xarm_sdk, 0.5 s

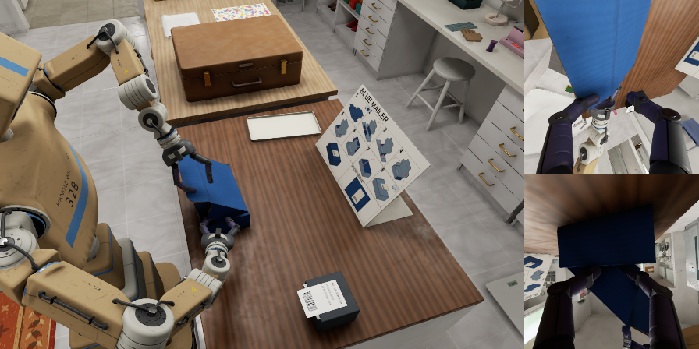R 454 -114 947, 26 89 -37, -94 32 10, 34, tips 0 -24 146, 0 27 148. L 419 -57 1068, 33 -43 -84, 94 9 33, 40, tips 0 31 146, 0 -25 145. Base. Camera 364 -750 1865, 22 63 -75, 94 -33 1
right.set_servo_cartesian([454.2, -114.0, 946.8, 164.3, 67.1, -123.4])
right.set_gripper_position(232)
right.move_thumb(0.0, -24.3, 146.1)
right.move_index(0.0, 26.8, 147.6)
left.set_servo_cartesian([418.9, -57.2, 1067.8, 158.6, 25.6, 85.9])
left.set_gripper_position(268)
left.move_thumb(0.0, 31.0, 146.2)
left.move_index(0.0, -25.4, 145.1)
base.move(0.0, 0.0, 0.0)

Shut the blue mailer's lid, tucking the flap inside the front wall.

right.set_servo_cartesian([453.7, -114.4, 942.3, 162.5, 66.5, -124.2])
right.set_gripper_position(223)
right.move_thumb(0.0, -27.6, 147.1)
right.move_index(0.0, 21.8, 145.5)
left.set_servo_cartesian([417.8, -56.0, 1026.1, 145.7, 22.5, 83.4])
left.set_gripper_position(338)
left.move_thumb(0.0, 30.2, 146.0)
left.move_index(0.0, -35.9, 147.9)
base.move(0.1, 0.0, 0.0)
